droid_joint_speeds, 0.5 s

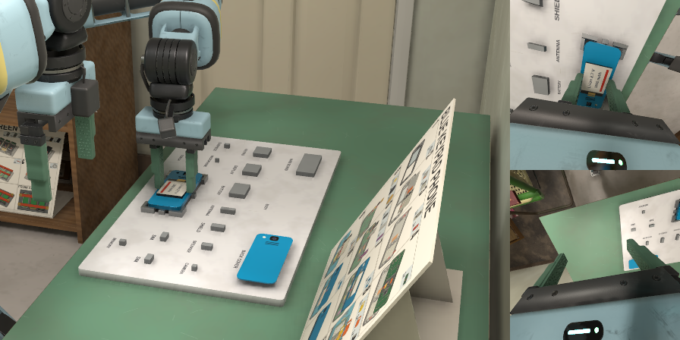R joints 150 48 -89 123 -63 98 -103, 387 -191 1018, 0 0 -100, 0 100 0, 110. L joints 131 41 -102 127 -89 81 -5, 403 150 837, 0 0 -100, -100 -1 0, 43. Torso joints 327. Base. Camera 832 -1027 1468, -22 87 -44, 97 25 1

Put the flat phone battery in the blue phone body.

[0.00, 0.00, 0.00, 0.00, 0.00, 0.00, 0.00, 0.00, 0.02, 0.00, 0.02, 0.00, 0.03, 0.02, 0.00, 0.47, 0.000, 0.000, 0.000, 0.000]
